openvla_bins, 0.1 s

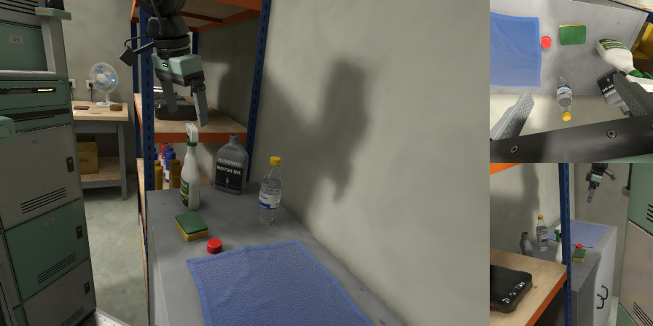R -127 -111 565, 7 82 56, -69 -37 62, 110. Camera 454, 11 -93 -35

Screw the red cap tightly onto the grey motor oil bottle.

137 126 135 131 115 119 255
